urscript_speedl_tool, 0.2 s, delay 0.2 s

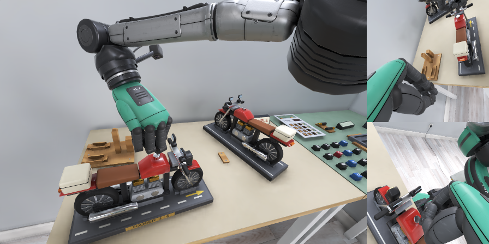R -44 231 259, 2 100 2, 75 0 -67, 0, tips 27 48 85, 17 53 126, 6 44 77, -10 40 69, -23 38 66. L -375 143 167, 1 100 0, -65 0 -76, 0, tips 15 -42 124, 24 -50 126, 6 -49 124, -10 -42 60, -21 -40 54. Base. Camera 431, 4 53 84, 100 -7 0

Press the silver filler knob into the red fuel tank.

speedl(in_tool([0.001, -0.006, 0.017, -0.39, 0.22, -0.01]), a=5) # right
rq_move(255) # right
set_thumb([-0.006, -0.003, -0.006]) # right
set_index([0.000, 0.000, 0.000]) # right
set_middle([0.000, 0.000, 0.000]) # right
set_ring([0.000, 0.000, 0.000]) # right
set_little([0.000, 0.000, 0.000]) # right
speedl(in_tool([0.000, 0.000, 0.000, 0.00, 0.00, 0.00]), a=5) # left
rq_move(255) # left
set_thumb([0.000, 0.000, 0.000]) # left
set_index([0.000, 0.000, 0.000]) # left
set_middle([0.000, 0.000, 0.000]) # left
set_ring([0.000, 0.000, 0.000]) # left
set_little([0.000, 0.000, 0.000]) # left
set_base([0.000, 0.000, 0.00])
